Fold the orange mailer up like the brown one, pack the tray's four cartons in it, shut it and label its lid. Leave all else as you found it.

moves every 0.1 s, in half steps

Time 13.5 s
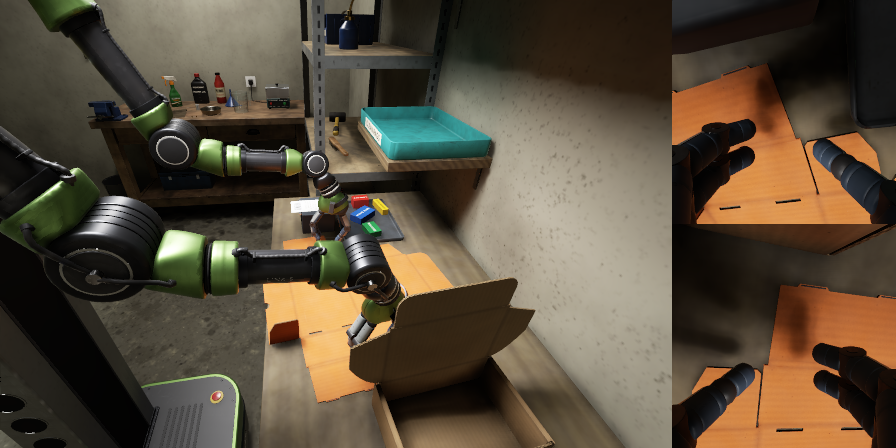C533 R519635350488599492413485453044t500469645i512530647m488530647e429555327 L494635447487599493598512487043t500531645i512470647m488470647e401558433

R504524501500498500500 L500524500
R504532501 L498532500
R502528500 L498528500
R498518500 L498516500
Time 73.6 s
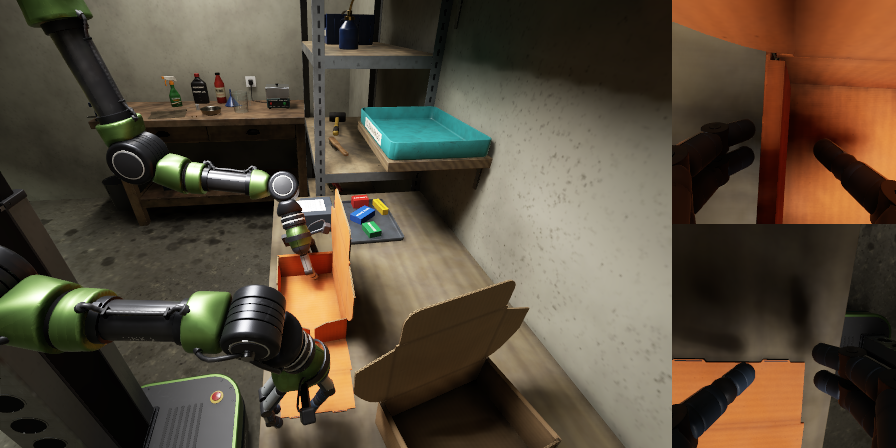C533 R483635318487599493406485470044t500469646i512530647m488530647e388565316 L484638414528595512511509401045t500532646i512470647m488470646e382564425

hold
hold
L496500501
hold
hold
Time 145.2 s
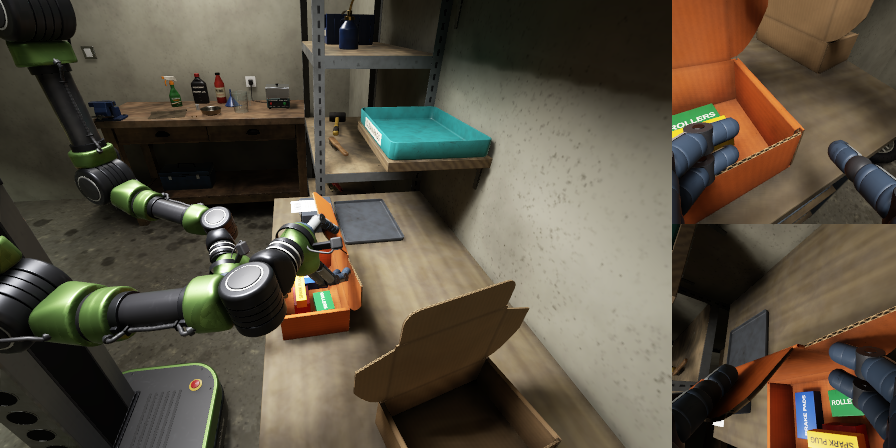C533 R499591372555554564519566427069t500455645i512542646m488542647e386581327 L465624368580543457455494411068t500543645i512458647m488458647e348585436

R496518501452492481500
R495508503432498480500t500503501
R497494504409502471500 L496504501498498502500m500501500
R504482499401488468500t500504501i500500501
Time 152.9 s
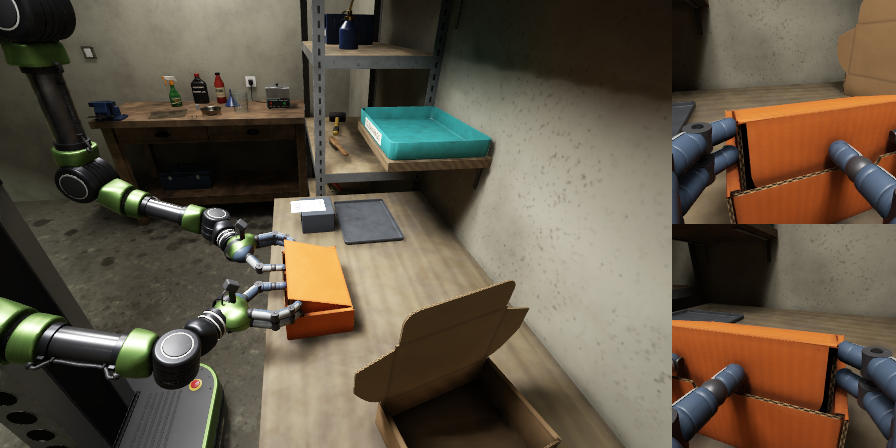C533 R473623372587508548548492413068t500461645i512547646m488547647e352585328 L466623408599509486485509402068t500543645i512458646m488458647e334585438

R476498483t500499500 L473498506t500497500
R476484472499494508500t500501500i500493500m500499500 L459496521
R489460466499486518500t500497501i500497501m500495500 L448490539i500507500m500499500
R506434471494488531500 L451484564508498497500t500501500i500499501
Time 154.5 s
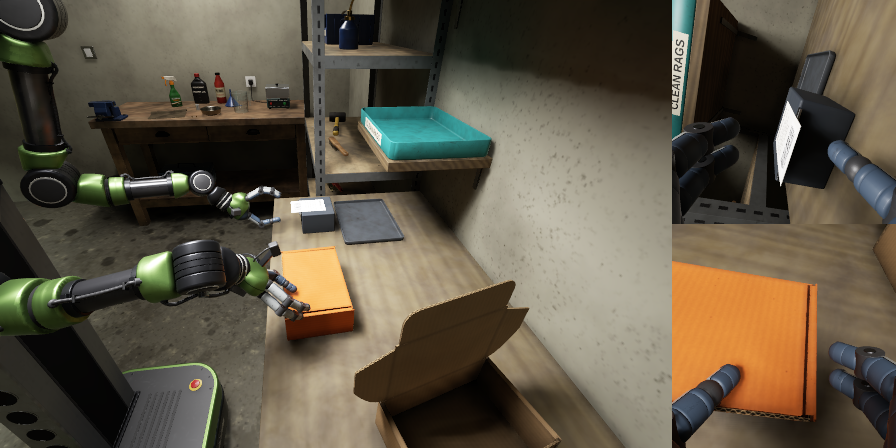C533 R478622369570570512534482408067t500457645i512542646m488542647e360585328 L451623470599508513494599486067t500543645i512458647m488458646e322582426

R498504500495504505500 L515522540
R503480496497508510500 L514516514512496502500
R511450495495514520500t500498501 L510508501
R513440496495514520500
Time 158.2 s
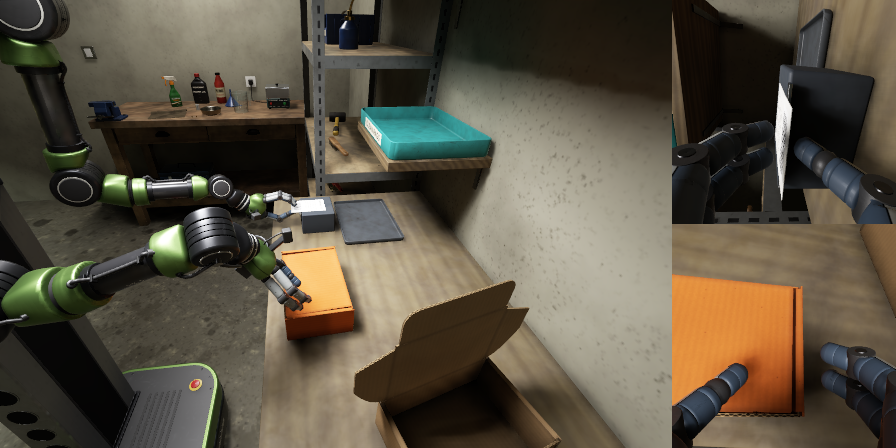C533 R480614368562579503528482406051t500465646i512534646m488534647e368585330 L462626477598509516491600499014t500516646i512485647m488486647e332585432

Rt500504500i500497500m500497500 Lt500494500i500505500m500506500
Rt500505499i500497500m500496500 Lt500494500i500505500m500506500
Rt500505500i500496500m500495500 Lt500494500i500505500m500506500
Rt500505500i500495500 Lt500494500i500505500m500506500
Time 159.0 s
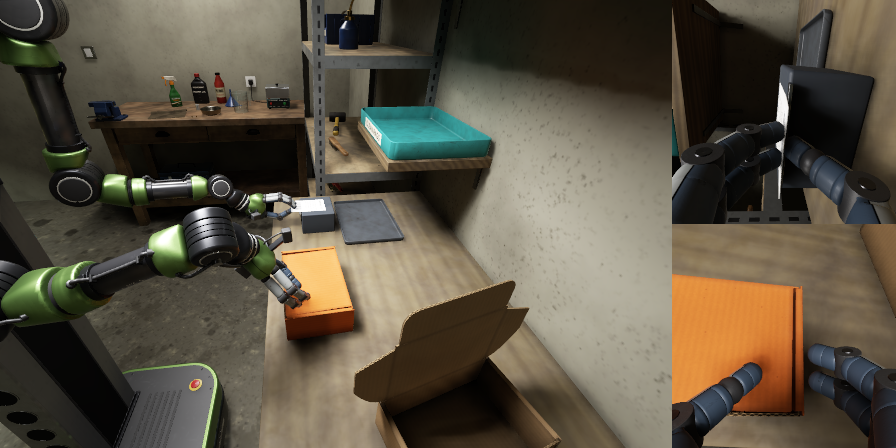C533 R479614368562579503528482406034t500475645i512527647m488526646e368585330 L462626477598509516491600499000t500508646i512492647m488493647e332584432

Rt500499500i500499500m500499500 Lt500490495i500505497m500509496
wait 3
Li500505498
hold
hold
L498496500
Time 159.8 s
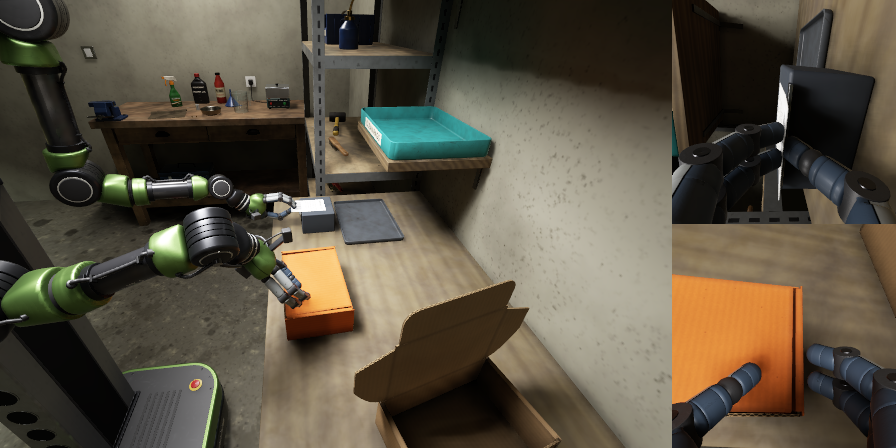C533 R479614368562579503528482406034t500474645i512526647m488525646e368585330 L462626477598509516491600499000t500506645i512493646m488493647e332585432

L496492499498500502500
L492482499497500504500
R500498498502500502500 L488468498499500506500
R525488495512504516500 L480448497499500506500
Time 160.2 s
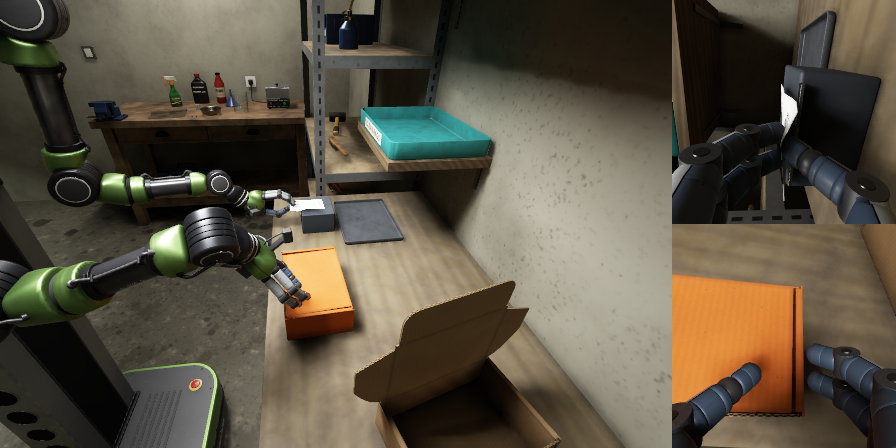C533 R480614368561579503528483406034t500474645i512526647m488525646e368585330 L461623477598511516489599498000t500506645i512492646m488494647e331584432

R562472490525508536500 L475428494499500508500
R586464494533510553500 L469422494499500508500t500495498i500504498m500505498
R585470502536506564500 L469424492499500510500
R563478511528502560500 L485442460497502510500t500494498i500505498m500506498
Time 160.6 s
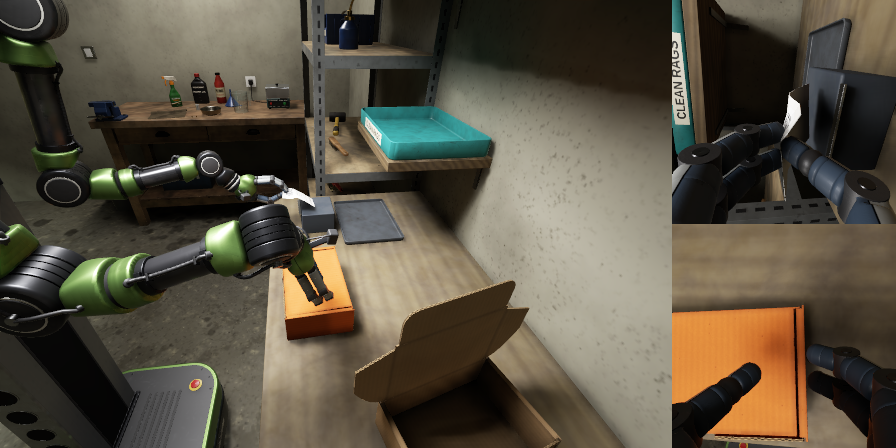C533 R493610368533593518525510404034t500474645i512526647m488525646e391579332 L456610475597517516483598497000t500506645i512492646m488494647e327584429

R536484517520500547500 L508462412494502511500t500493497i500506498
R516488516510500530500 L525478378496502512500t500494497
L531486367496502512500t500495498i500505498m500505498
R498496502501500504500 L533488365499502510500
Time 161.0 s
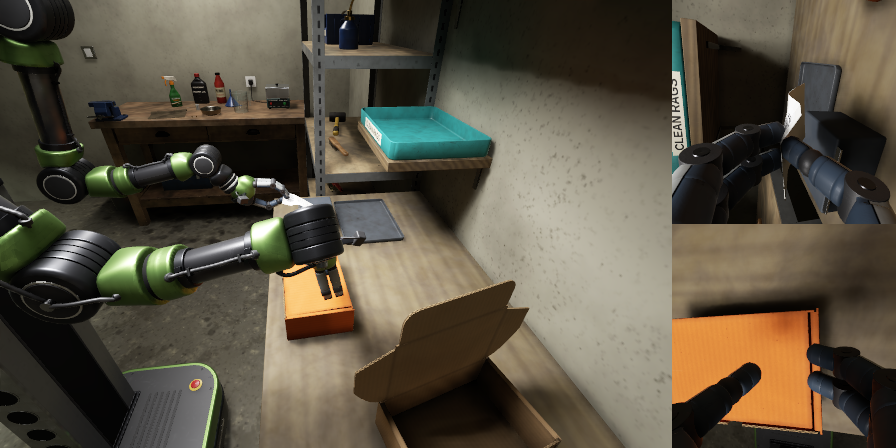C533 R496608371516596524522520405034t500474645i512526647m488525646e406572332 L460606455596525515476597495000t500506645i512492646m488494647e325584434

R498498500 L535492368499502508500
L535496368501502506500t500493497i500506498m500506498
L537498368t500494497i500505498m500505498
L535498366502500500500
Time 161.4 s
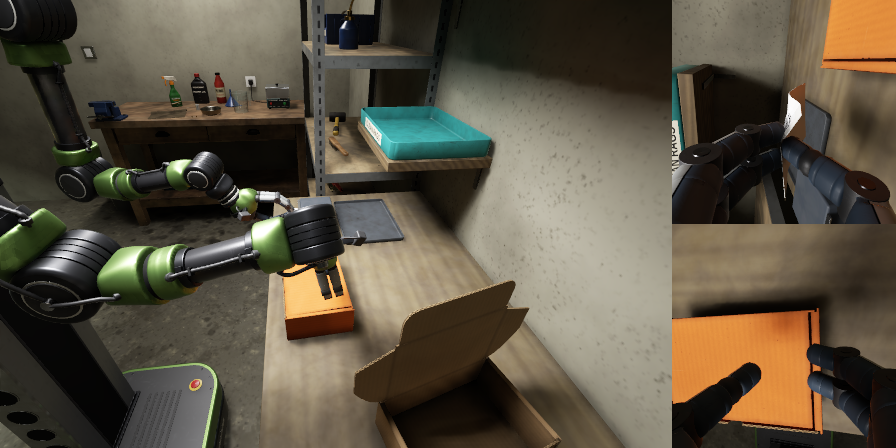C533 R496608371516596524522520405034t500474645i512526647m488525646e406572332 L467606431595528515472596495000t500506645i512492646m488494647e333585439

L533500367502498498500
L533502367503498496500t500495498
L533504367501498494500t500494498
L533506367501498492500
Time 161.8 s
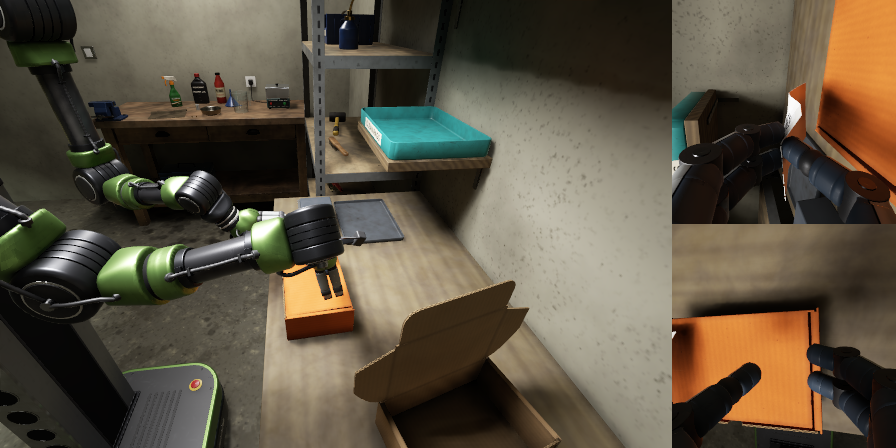C533 R496608371516596524522520405034t500474645i512526647m488525646e406572332 L474606407595525517475597496000t500506645i512492646m488494647e346585436

L533508367499498490500
L525506396499500492500
L512502441t500493497i500506498m500506498
Li500506497m500506497
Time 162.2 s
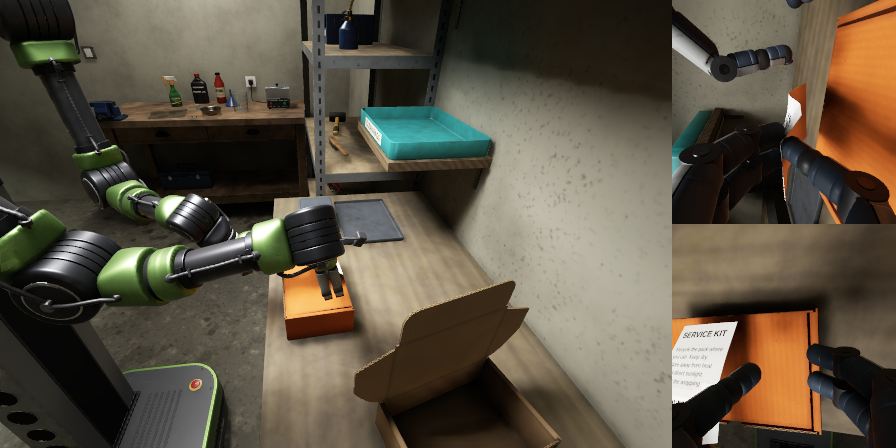C533 R497609370516596524522520405034t500474645i512526647m488525646e406572332 L478607390596521518479598496000t500506645i512492646m488494647e356584429

Lt500495498i500505498m500505498
L497500504500500500500
hold
hold
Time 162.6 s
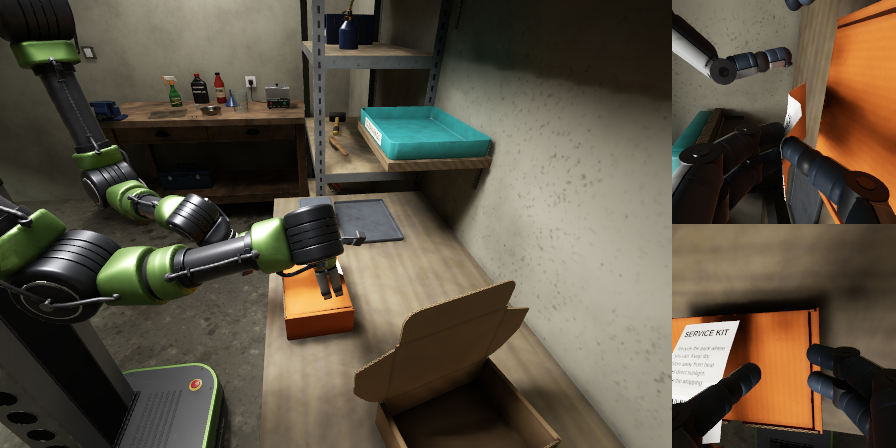C533 R496608371516596524522520405034t500474645i512526647m488525646e406572332 L478607390596521518479598496000t500506645i512492646m488494647e356584429

L498502500
L498514502
R497498504 L496528501
R497500522500500502500 L496534501500500502500
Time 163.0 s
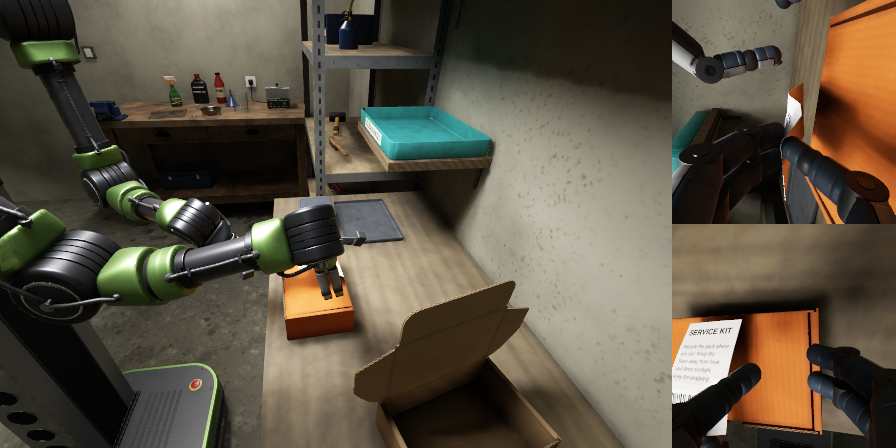C533 R496609371516596524522520405034t500474645i512526647m488525646e406572332 L478611390596521518479598496000t500506645i512492646m488494647e356584429

R496504544499500504500 L494532501497500506500
R493508576499500506500 L494526501496500514500
R492510600499500508500 L494520501495500520500
R490514612499500510500 L494516499496500526500
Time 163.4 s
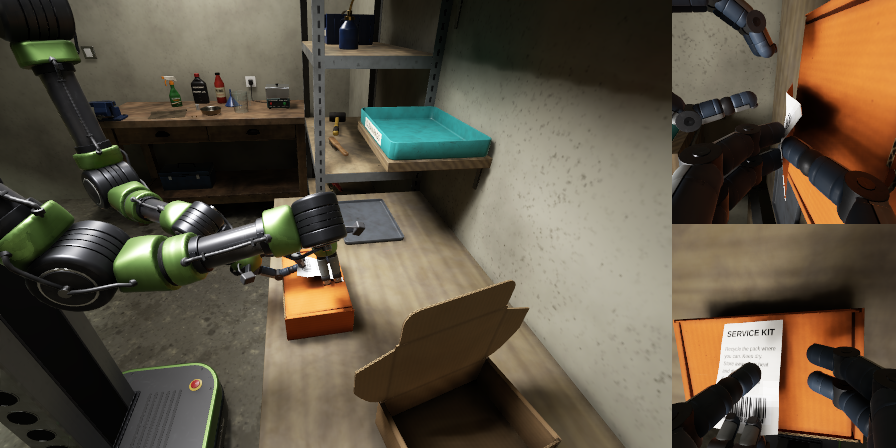C533 R496610384512596523521521404034t500474645i512526647m488525646e408571337 L477616390594530518471595494000t500506645i512492646m488494647e357584428

R491518608498500512500 L494512499494500527500
R491526580498500512500 L494508499494500529500
R491532551499500510500 L494506499494500529500
R492542527499500506500 L496504499497500522500
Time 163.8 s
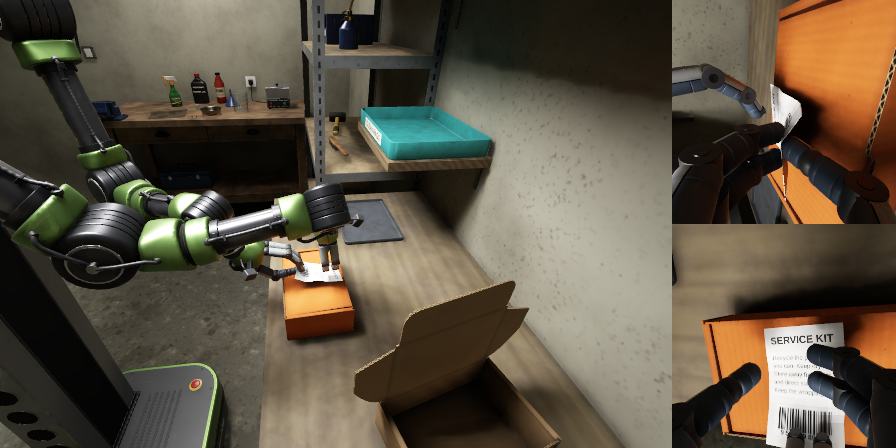C533 R494616398505597522520521404034t500474645i512526647m488525646e412567344 L476618390587547516454588491000t500506646i512492646m488494647e361583427

R492548515499500504500 L498500500498500512500
R493546507 L498500500499500506500
R495536503500500502500
R498526500
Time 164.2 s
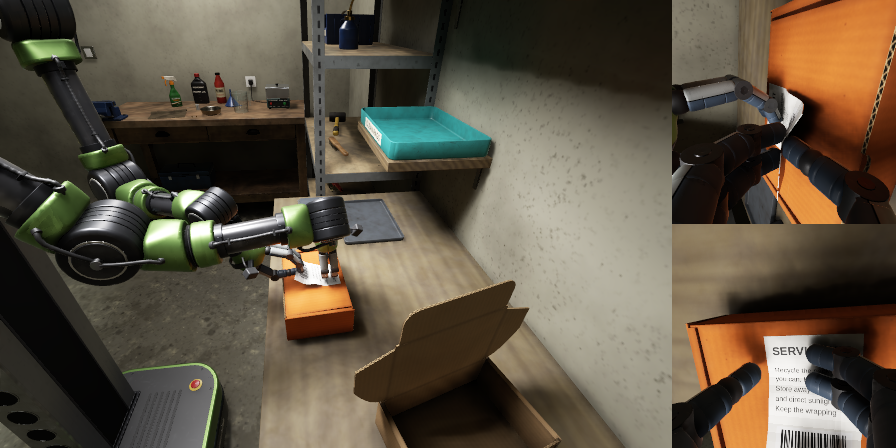C533 R494622399503598522519521404033t500474645i512525646m488523645e413566345 L476618390585550516451587491000t500506646i512493646m488493648e362582426

R496526499
Ri500501501m500503502 Lt500493497m500507497
Rm500505503 Lt500492496
R494522503i500503502 Li500505498m500508497
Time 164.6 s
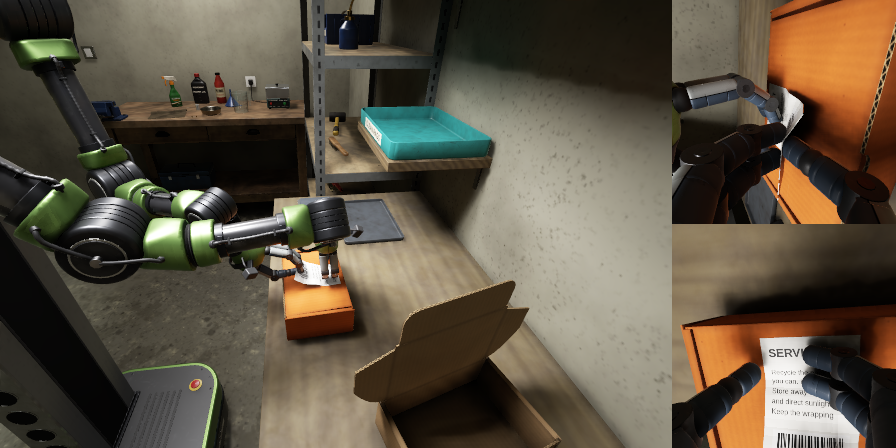C533 R494623399503598521519520404030t500474645i512522645m488520644e414565345 L476618390585550516451587491000t500506646i512493646m488493648e363582426

Ri500504503m500507504 Lm500508496
Ri500505503m500508504
Rm500509504 Lt500494497i500504498m500506497
Ri500506503m500511505 Lt500498499i500501499m500502499
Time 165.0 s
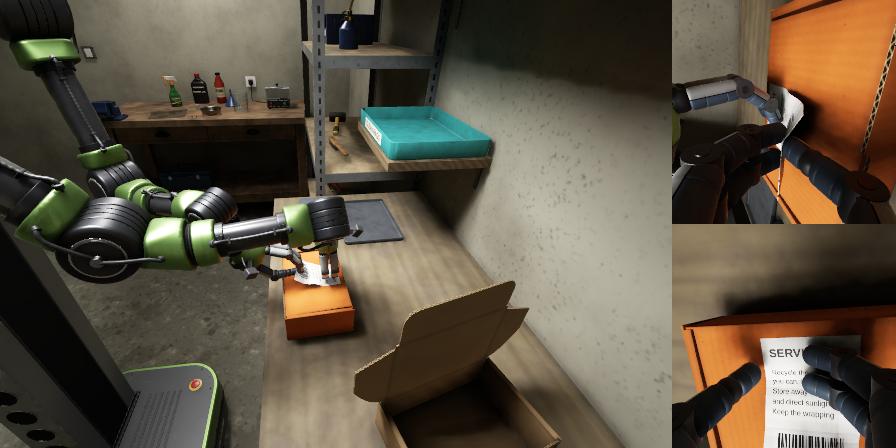C533 R494623399504598521519520404031t500474645i512523645m488521644e414565345 L476618390585550516451587491000t500506645i512493646m488493647e363582426

Lt500501500i500499500m500499500
Ri500507503m500512505 Lt500502500i500498500m500498500
Ri500507503m500513505 Lt500503500i500496500m500496500
Ri500507503m500513505 Lt500504500i500495500m500495500
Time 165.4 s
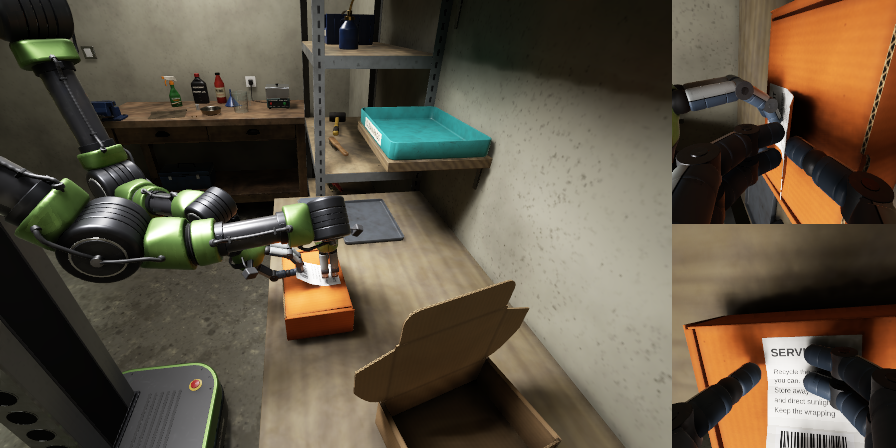C533 R494622399503598521519520404032t500474645i512524646m488522645e414565345 L476618390585550516451587491002t500510646i512491646m488491647e363582426

Ri500507503m500514505 L500500502t500510500i500491501m500491500
Ri500507503m500514505 Lt500510499i500494501
Ri500507503m500515505 Lt500509499m500495500
hold
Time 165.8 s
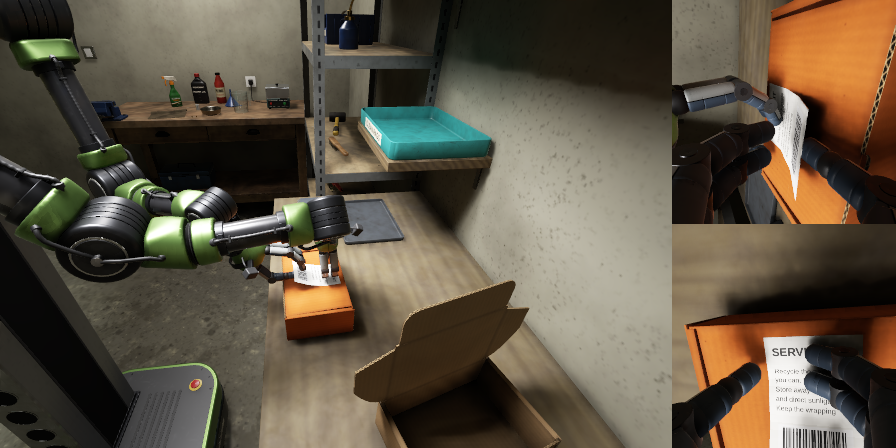C533 R494622399503598521519520404032t500474645i512524647m488522646e414565345 L476618390585550516451587491020t500521645i512484647m488483647e363582426

Rm500516505 Lt500502499i500499500m500500499
Rm500517504 Lt500500499
Ri500507502 Lt500498500
Rm500518504 Lt500497500
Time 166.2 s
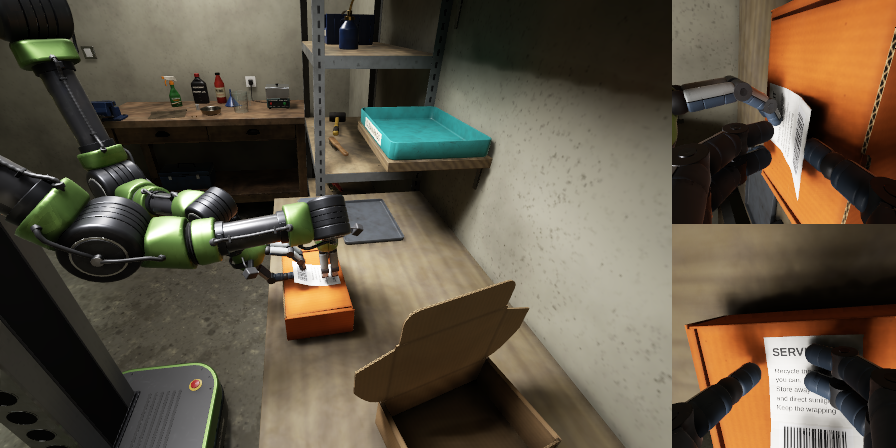C533 R494622400503598521519520404033t500474645i512525647m488523646e414565345 L476618390585550516451587491021t500522645i512484647m488484646e363582426

Lt500497500
Ri500507502m500519504 Lt500497500
Lt500497500
Ri500507502m500519504 L496500499t500497500
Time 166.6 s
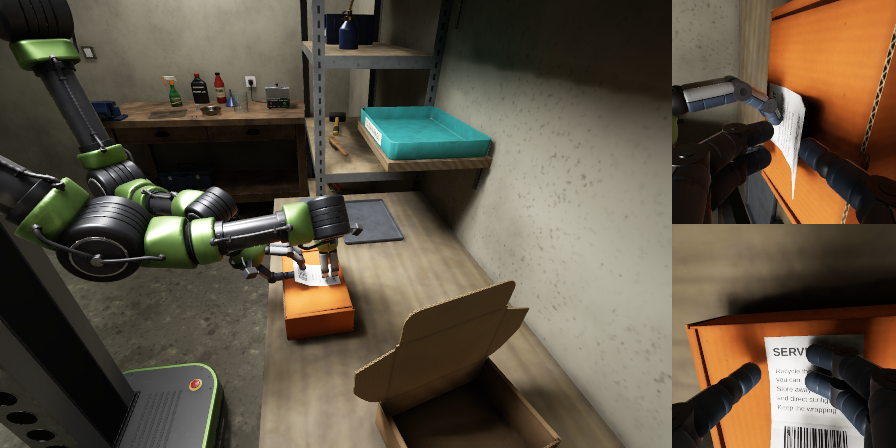C533 R494622400503598521519520404033t500474645i512525647m488523646e414565345 L476618390585550516451587491018t500519645i512484647m488484646e363582426

Rm500520504 L492500499
L486500498t500498499
L480502497
Rm500521503 L472502496t500497499
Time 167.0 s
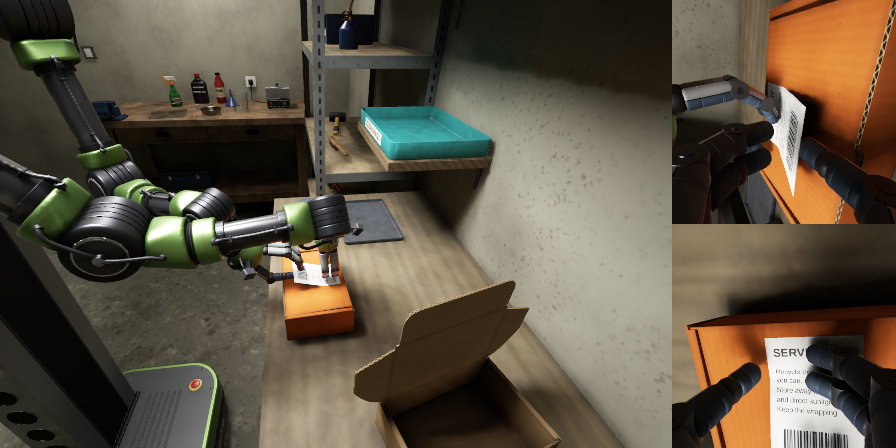C533 R494622400503598520519520404033t500474645i512525647m488524646e414565345 L475619390585550516451587490018t500519646i512484647m488484646e362583426

L464500495
L457498492t500496498
Ri500507502m500521504 L449500491499500504500
L435502487t500496497
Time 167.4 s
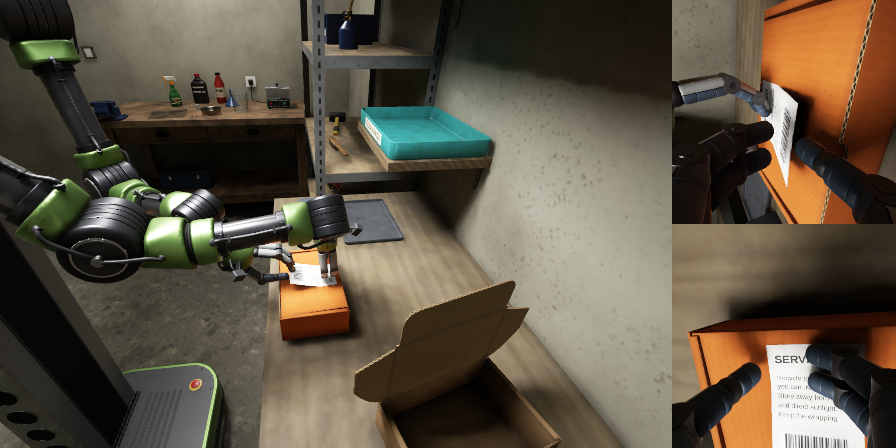C533 R494622400503598520519519404034t500474645i512525647m488525646e413565345 L468619389585550516451586490016t500516645i512484647m488484646e358584428

Ri500508502m500520504 L427506486499500506500t500499499
L437520487t500502501
L449538491499500504500
L466566495
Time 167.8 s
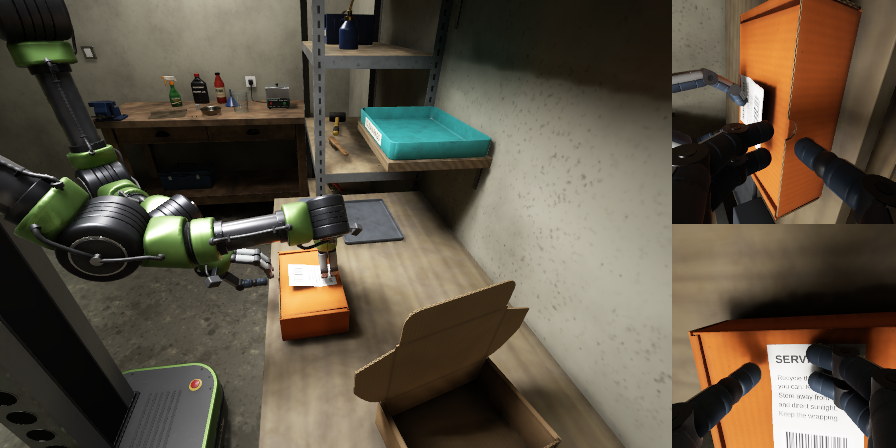C533 R494622400503598521519520404034t500474645i512525647m488525646e414565345 L456623387584552516449585490016t500517645i512484647m488484646e351585431

L482582496
L494566499
hold
hold
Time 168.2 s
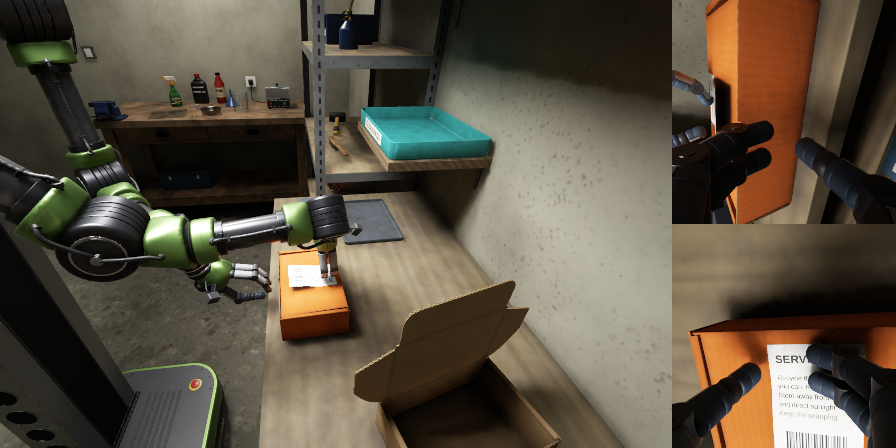C533 R494622400503598521519520404034t500474645i512525647m488525646e414565345 L455633386584552516449585490017t500517646i512484647m488484646e350585432

hold
hold
Rm500520504
Rm500520505
